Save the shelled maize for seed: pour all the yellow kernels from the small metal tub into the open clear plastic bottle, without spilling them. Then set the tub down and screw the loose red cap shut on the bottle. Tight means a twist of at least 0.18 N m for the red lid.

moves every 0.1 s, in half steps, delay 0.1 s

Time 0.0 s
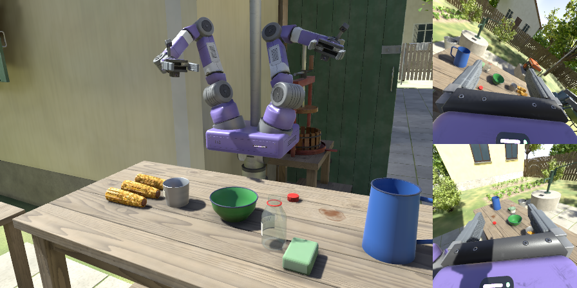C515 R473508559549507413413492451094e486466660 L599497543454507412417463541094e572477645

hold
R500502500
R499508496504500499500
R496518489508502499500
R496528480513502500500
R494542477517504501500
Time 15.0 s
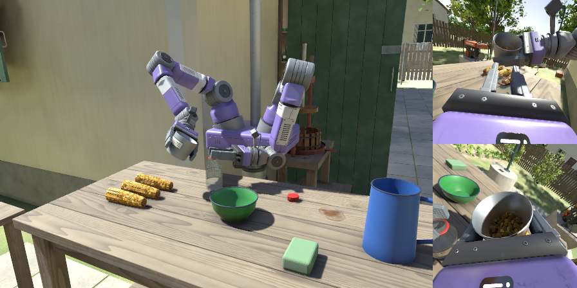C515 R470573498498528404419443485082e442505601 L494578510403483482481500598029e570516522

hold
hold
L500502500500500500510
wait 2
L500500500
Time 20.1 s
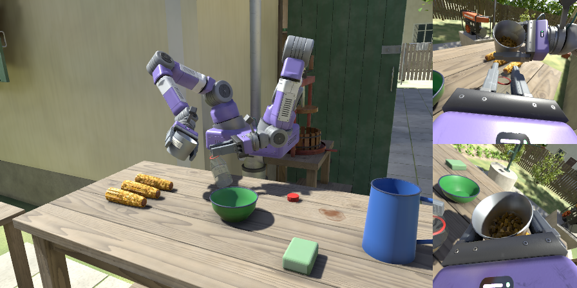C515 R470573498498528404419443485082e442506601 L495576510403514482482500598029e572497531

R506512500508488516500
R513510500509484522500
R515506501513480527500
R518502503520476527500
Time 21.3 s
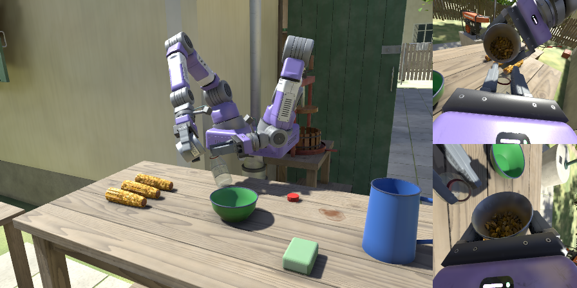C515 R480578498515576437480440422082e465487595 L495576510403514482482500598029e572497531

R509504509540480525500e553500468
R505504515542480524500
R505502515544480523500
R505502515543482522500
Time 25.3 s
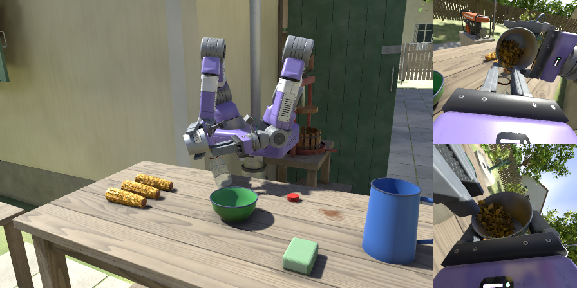C515 R481570504484508402480402496082e500492576 L495576510403514482482500598029e572497531

hold
hold
hold
R501502496511496503500
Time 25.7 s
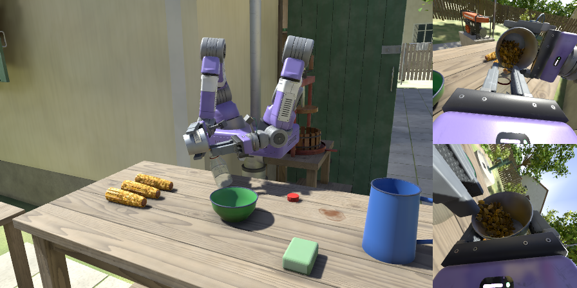C515 R481570504484508402480402496082e500492576 L495576510403514482482500598029e572497531

R504506492525492506500
R505508490539490508500
R507512489547488509500e504450549
R507512489554488510500e503456547
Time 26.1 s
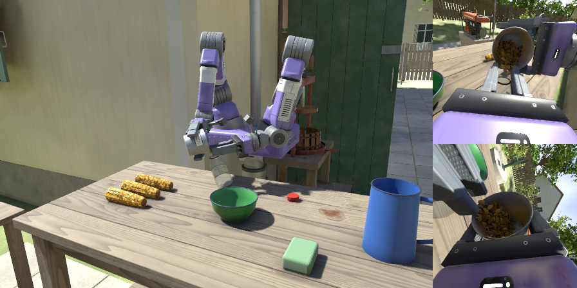C515 R482572502490532406486406469082e500484584 L495576510403514482482500598029e572497531

R505514490554488511500
R504512492554490511500
R504512494554490511500 L500500500
R501510496554490511500
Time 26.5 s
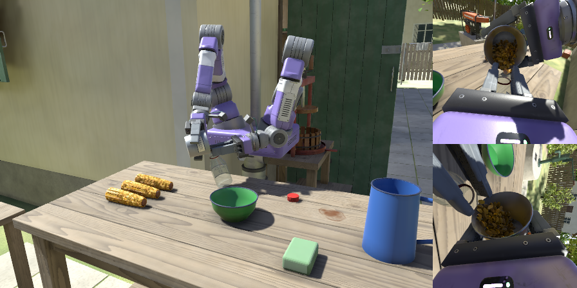C515 R483575499493567426498425433082e498478591 L495576510403514482482500598029e572497531

R497508499554490511500
R497508505554490511500
R498506513554490510500
R499506517554490510500
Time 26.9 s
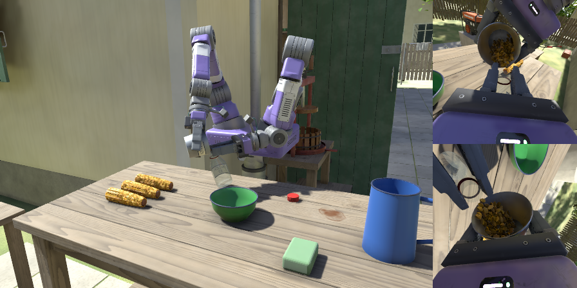C515 R483576500491590457509458410082e489482588 L495576510403514482482500598029e572497531

R499504517554490510500
R499504517554490511500
R497502516554490511500
R497500516554490511500
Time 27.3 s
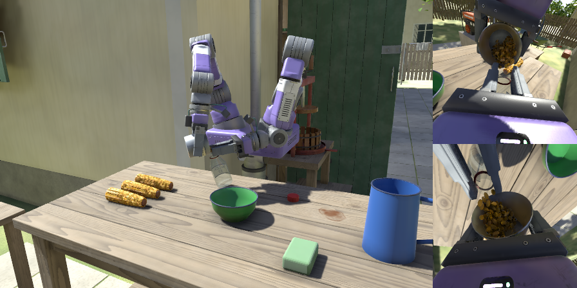C515 R483577503486599490517493402082e489490580 L495576510403514482482500598029e572497531

R496498514554490510500
R496496512545492508500
R497496509530496507500
R498496507505500503500
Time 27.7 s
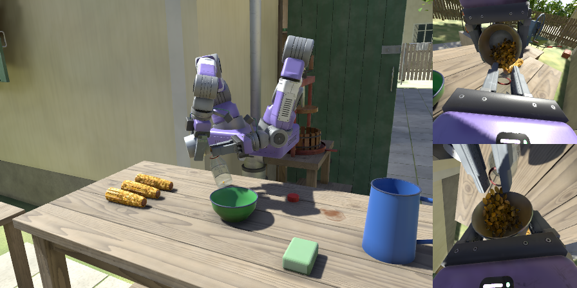C515 R482577506479594526523531408082e496512565 L495576510403514482482500598029e572497532

R499498504480504498500
R501498502463506496500
R501500502453508492500
R501500502448510490500
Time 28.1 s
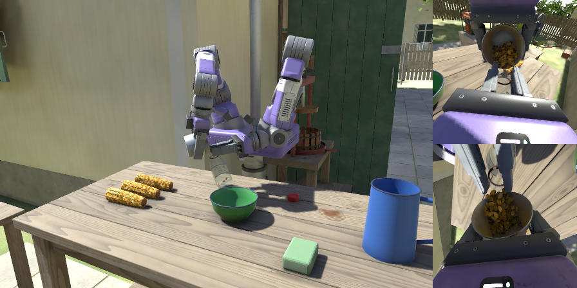C515 R482577506482598504520508402082e492495575 L495576510403514482482500598029e572497531

R501498504448510490500
R501496504446508490500
R501494504446508490500
R499494503446510490500
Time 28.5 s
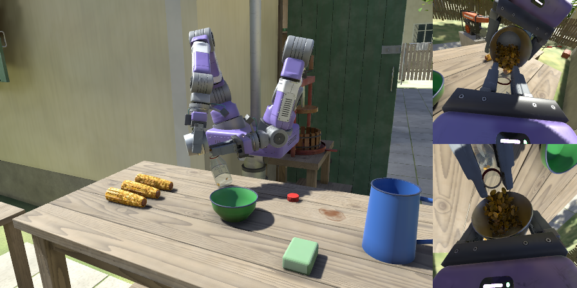C515 R482576507489593466512467406082e489480590 L495576510403514482482500598029e572497531

R501494502446510490500
R503494497446508490500
R506492492446508490500
R503488489446508490500
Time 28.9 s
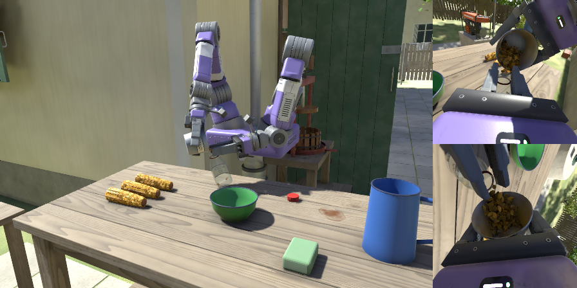C515 R482575507491576436503436423082e495476595 L495576510403514482482500598029e572497531

R500484487444510491500
R498484488444510491500
R499484490444508491500
R497484492444508491500e515552444
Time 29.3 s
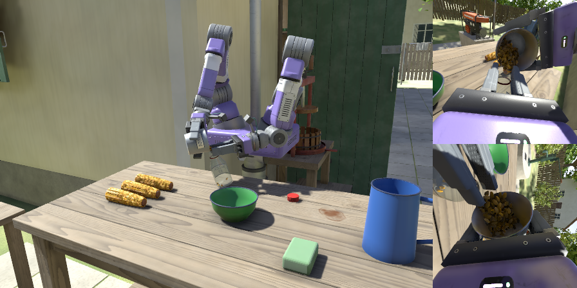C515 R482572505490541409492409460082e507482587 L495576510403514482482500598029e572497531

R498484494444510491500e514560441
R501486496453508492500e506556449
R499488498465506495500e500546462
R500492500478502497500e499528477
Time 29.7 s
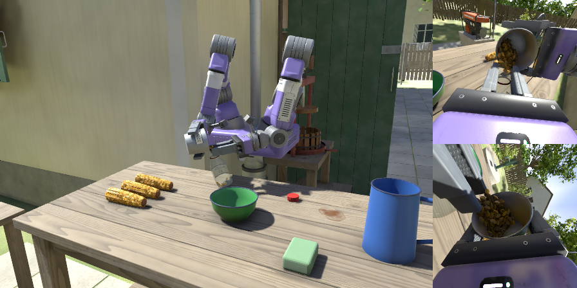C515 R481570504485509402485401493082e509493576 L495576510403514482482500598029e572497532

R500496500
hold
hold
hold
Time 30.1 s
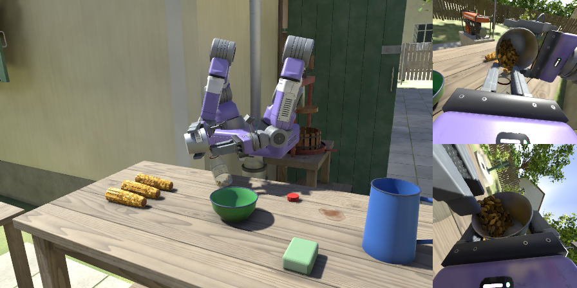C515 R481569504485505401485401497082e509495575 L495576510403514482482500598029e572497532

hold
hold
hold
R503502497511498503500
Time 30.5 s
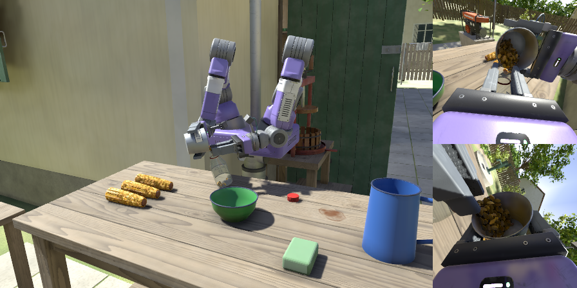C515 R481569504485505401485401497082e509495575 L495576510403514482482500598029e572497532

R504506492525496506500
R505510490540494508500
R506512487549492509500
R504512488554492510500e499452549
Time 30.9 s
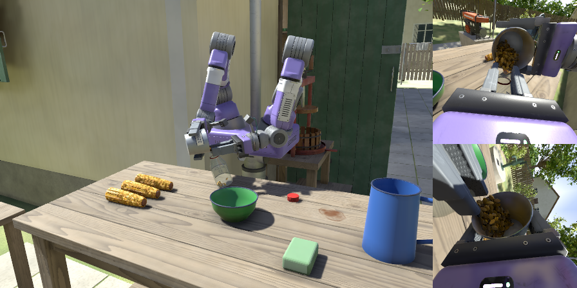C515 R482571501489531406491405470082e509485583 L495576510403514482482500598029e572497531

R503514491554492511500
R504512492554492511500
R504510494556492511500
R501510496556492511500
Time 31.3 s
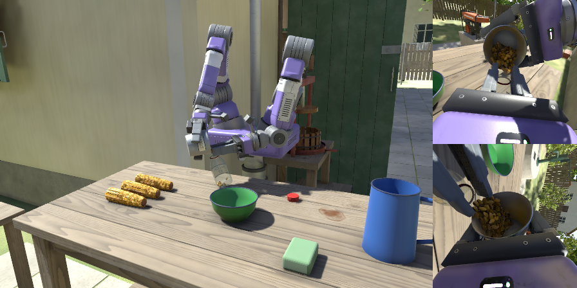C515 R484574499490566425501425434082e505479590 L495576510403514482482500598029e572497531

R497510499554492511500
R496508506554492511500
R496504512554494511500
R499504517554494510500
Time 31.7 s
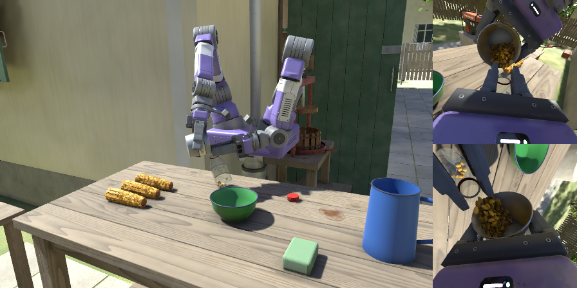C515 R483575500486589457511458410082e491482588 L495576510403514482482500598029e572497531

R501506516554492510500
R497506518554492511500
R497502516556492511500
R497500516554492511500
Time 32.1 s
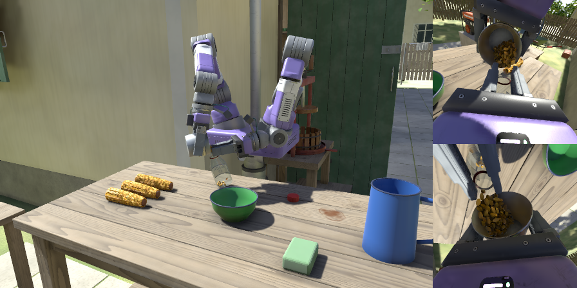C515 R483576503481598495519498402082e492493577 L495576510403514482482500598029e572497532

R496498514552494512500
R496496512544496511500
R497496509532496506500
R498498507505500503500
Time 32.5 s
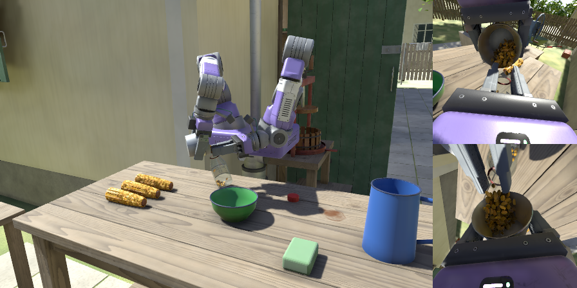C515 R482576506474593525522531408082e497511565 L495576510403514482482500598029e572497532

R499500504480504498500
R501498502462506494500
R501498502451506491500
R501498502446506490500
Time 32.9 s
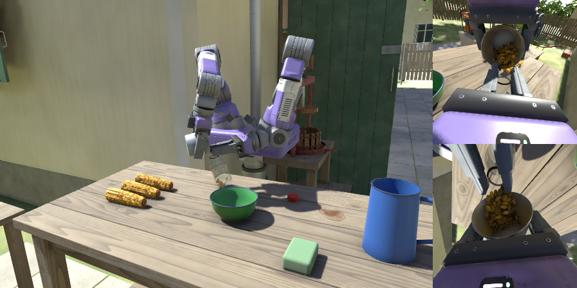C515 R482576506478597502519507402082e493494576 L495576510403514482482500598029e572497531

R501498504446506490500
R501498504446506490500
R501494504446506490500
R499494503446506490500
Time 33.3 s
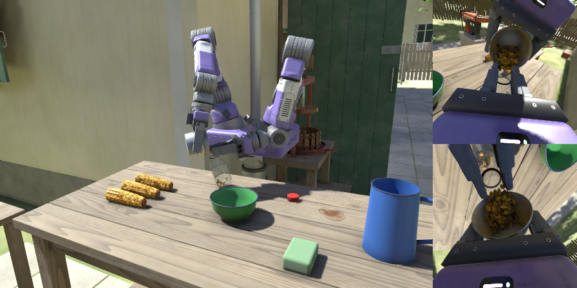C515 R482576507483592464513466407082e491480590 L495576510403514482482500598029e572497531

R501494502446506490500
R506496498446506489500
R508492491446506489500
R502486487444506491500
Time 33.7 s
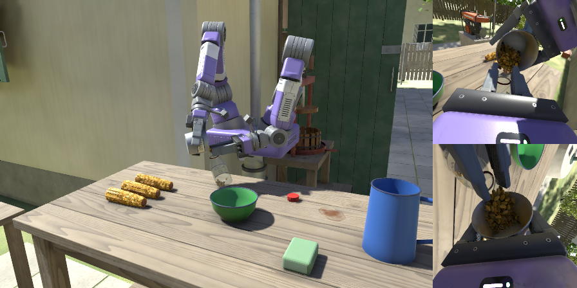C515 R482575507488572431505431428082e507477593 L495576510403514482482500598029e572497531

R497482486444506491500
R496482489444506491500
R499484492444506491500
R500484494444506491500
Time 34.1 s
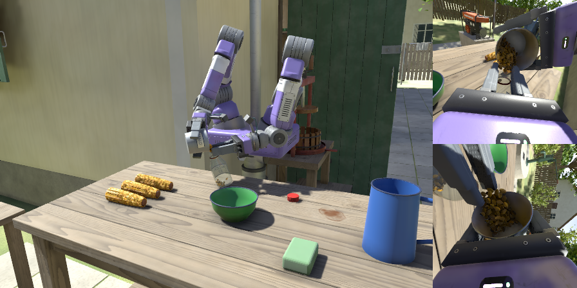C515 R482571505488539409497408461082e519485585 L495576510403514482482500598029e572497532

R500484494444506491500
R497486497453506492500e505560452
R499490498465504495500
R502492499480502496500
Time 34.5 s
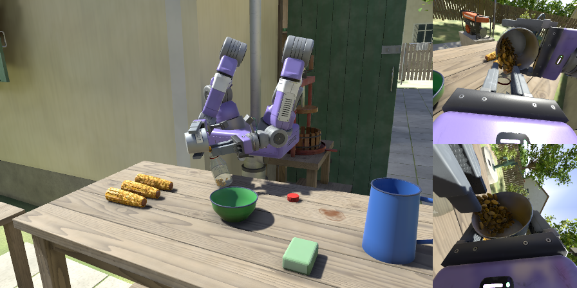C515 R482569504485507401490401495082e520497575 L495576510403514482482500598029e572497532

hold
hold
hold
hold
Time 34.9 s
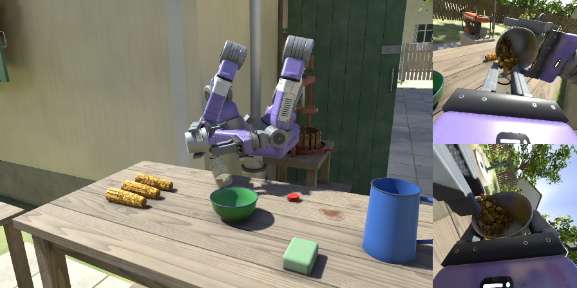C515 R482568504485504401490401498082e519498574 L495576510403514482482500598029e572497532

hold
hold
hold
hold
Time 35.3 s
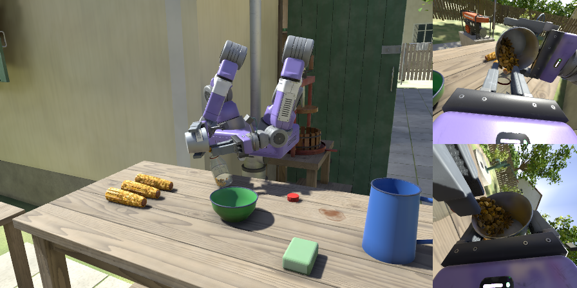C515 R482568504485504401490401498081e519498574 L495576510403514482482500598029e572497532

hold
hold
hold
hold
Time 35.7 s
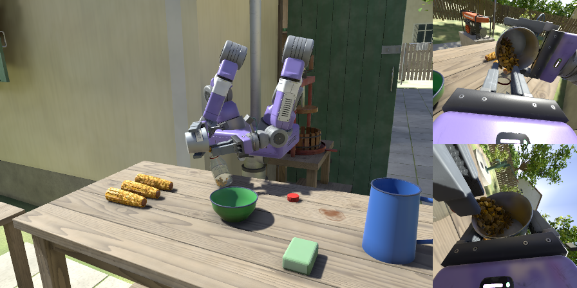C515 R482568504485504401490401498082e519498574 L495576510403514482482500598029e572497532

hold
hold
hold
R501502497511498503500
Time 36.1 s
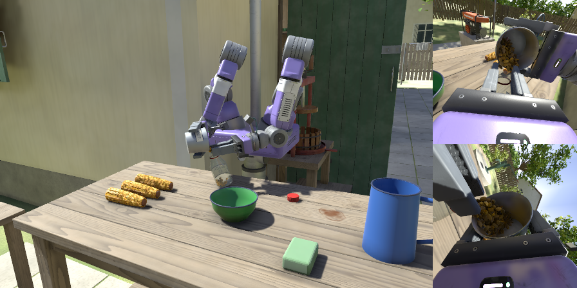C515 R482568504485504401490401498082e519498574 L495576510403514482482500598029e572497532

R502506493525496506500
R505510490541496509500
R507512489550494511500e503444547
R505514490554494510500e497448547
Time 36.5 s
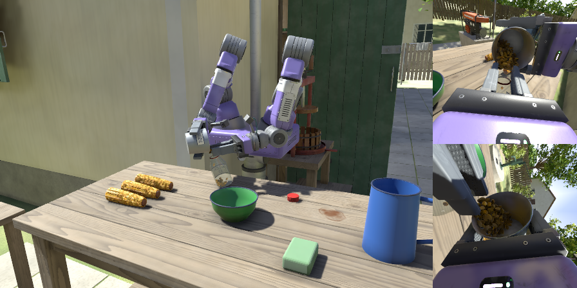C515 R482570502487525404495403475082e520492579 L495576510403514482482500598029e572497532

R503514491556494509500
R501512491556496511500
R502510493554496511500
R501512496554494511500
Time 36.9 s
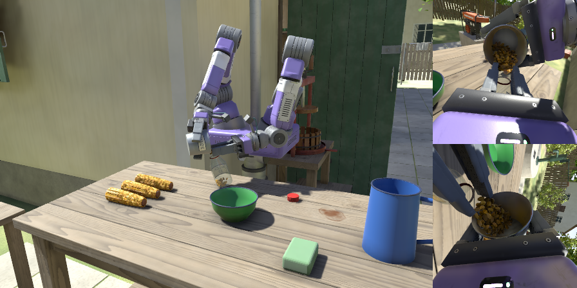C515 R484573500487561422504421439082e516481588 L495576510403514482482500598029e572497531

R497510499554494511500
R493504504554496511500
R495502510554496511500
R499504515554496511500
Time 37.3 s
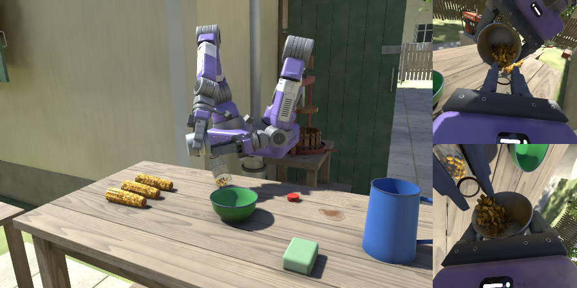C515 R483575500482588455513457411082e492481588 L495576510403514482482500598029e572497532

R502506518556494511500
R502504518556494509500
R499502517556496509500
R497502516554496511500
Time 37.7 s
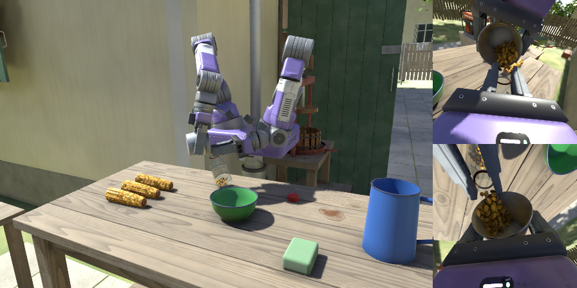C515 R483575503476597494519498402082e492492577 L495576510403514482482500598029e572497532

R496500514552496512500
R497496511546496510500
R497496509532498506500
R498498507505500503500
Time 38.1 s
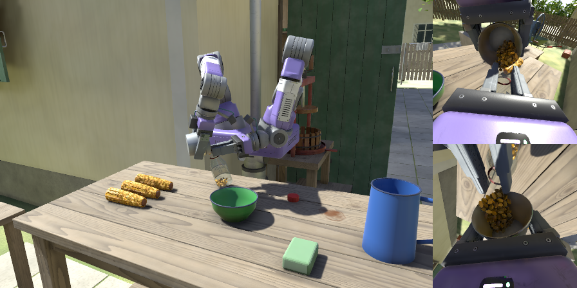C515 R482575506470592524521531407082e498510566 L495576510403514482482500598029e572497532

R499498503480502498500
R501498502460504494500
R501500502451504491500
R501498504446504490500
